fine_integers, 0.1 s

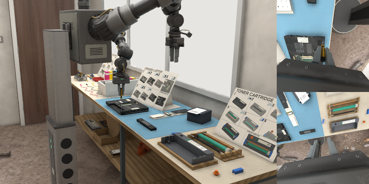R 449 -291 1242, 0 0 -100, -1 -100 0, 30. L 352 180 959, 0 0 -100, -98 22 0, 14. Base. Camera -498 -1609 1457, 47 85 -24, 88 -48 0
44910,-29053,124203,31406,-80,25,2990,35190,17956,95856,19623,-24526,49,1357,0,0,0

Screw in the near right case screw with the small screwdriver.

44925,-29061,124155,31407,-79,16,2990,34981,17956,95844,25471,-18395,47,0,-1,3,-2
